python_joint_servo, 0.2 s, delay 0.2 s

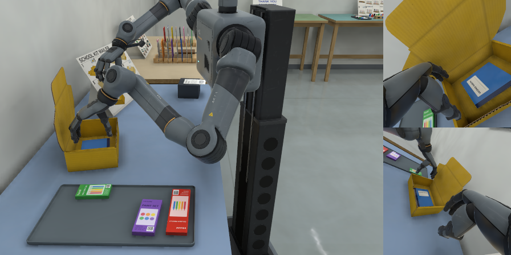R joints 123 110 -148 123 -48 21 129, 465 -227 1055, 12 13 -98, 70 70 17, 40, tips 17 19 124, 26 75 125, 6 75 125, -15 75 121. L joints 24 37 -42 123 15 -87 56, 529 97 972, 1 -2 -100, -100 3 -1, 86, tips 17 5 124, 28 -96 125, 6 -99 125, -17 -99 121. Torso joints 713. Base. Camera 408 1108 1470, -19 -88 -44, -98 21 0
right.servo_j([2.147, 1.912, -2.575, 2.139, -0.835, 0.364, 2.244])
right.gripper.move(0.040)
right.move_thumb(0.017, 0.019, 0.124)
right.move_index(0.026, 0.075, 0.125)
right.move_middle(0.006, 0.075, 0.125)
right.move_ring(-0.015, 0.075, 0.121)
left.servo_j([0.412, 0.639, -0.727, 2.149, 0.255, -1.526, 0.983])
left.gripper.move(0.086)
left.move_thumb(0.017, 0.005, 0.124)
left.move_index(0.028, -0.096, 0.125)
left.move_middle(0.006, -0.099, 0.125)
left.move_ring(-0.017, -0.099, 0.121)
torso.move(0.713)
base.move(0.000, 0.000, 0.000)

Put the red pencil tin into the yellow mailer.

right.servo_j([2.147, 1.912, -2.575, 2.139, -0.838, 0.364, 2.246])
right.gripper.move(0.039)
right.move_index(0.026, 0.074, 0.125)
left.servo_j([0.178, 0.878, -0.448, 2.245, 0.458, -1.348, 0.774])
left.gripper.move(0.077)
left.move_thumb(0.017, 0.001, 0.124)
left.move_index(0.028, -0.093, 0.125)
left.move_middle(0.006, -0.095, 0.125)
left.move_ring(-0.016, -0.095, 0.121)
base.move(0.000, 0.000, -0.001)
